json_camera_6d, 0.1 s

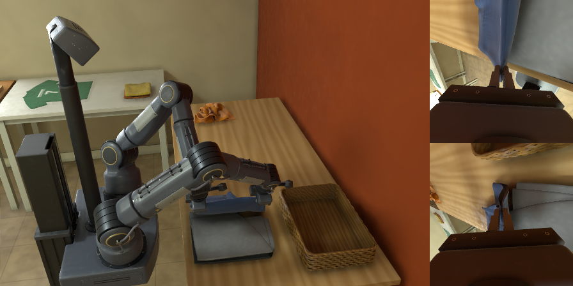R 165 209 1553, -6 44 90, 13 89 -43, 7. L -65 230 1527, -5 44 90, 13 89 -43, 7. Base. Camera 1111, -3 -86 -50
{"right": {"position": [0.165, 0.209, 1.553], "rotation": [0.990, -0.094, 0.107, 0.131, 0.894, -0.429], "gripper": 0.007}, "left": {"position": [-0.065, 0.230, 1.527], "rotation": [0.990, -0.094, 0.107, 0.132, 0.893, -0.431], "gripper": 0.007}, "base": [0.000, 0.000, 0.000]}

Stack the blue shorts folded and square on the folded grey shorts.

{"right": {"position": [0.169, 0.232, 1.542], "rotation": [0.990, -0.098, 0.105, 0.133, 0.901, -0.413], "gripper": 0.005}, "left": {"position": [-0.062, 0.254, 1.518], "rotation": [0.990, -0.089, 0.110, 0.127, 0.898, -0.421], "gripper": 0.007}, "base": [0.000, 0.000, 0.000]}
